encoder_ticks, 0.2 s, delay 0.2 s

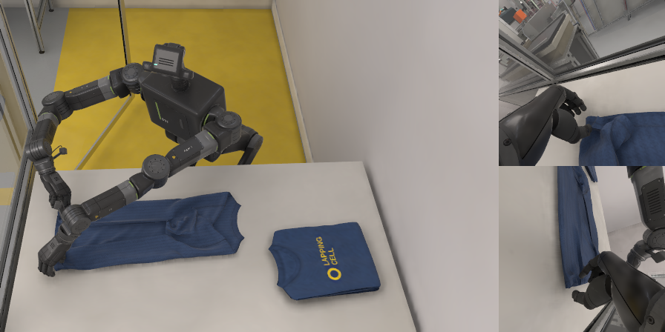R joints 76 42 -58 89 91 -62 -62, 603 -139 838, 42 6 -91, -4 100 5, 16, tips 15 25 125, 16 68 125, 7 44 74, -10 40 66, -21 39 59. L joints 98 -11 -74 8 74 -53 0, 771 18 834, 0 0 -100, -95 31 0, 28, tips 15 -25 125, 21 -69 126, 4 -68 125, -13 -69 122, -27 -71 109. Torso joints 173. Base. Camera 1244 970 2465, -57 -31 -76, -55 83 8
2918,2524,1385,3062,3086,1338,1338,16,15,25,125,16,68,125,7,44,74,-10,40,66,-21,39,59,3164,1925,1210,2134,2884,1448,2044,28,15,-25,125,21,-69,126,4,-68,125,-13,-69,122,-27,-71,109,173,0,0,2048

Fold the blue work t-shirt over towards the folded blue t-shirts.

2916,2525,1384,3065,3081,1343,1345,16,14,25,125,15,68,125,7,44,74,-10,40,67,-22,39,59,3166,1945,1125,2173,2951,1450,2071,28,15,-25,124,21,-69,125,4,-69,125,-13,-69,122,-28,-71,109,172,0,0,2048
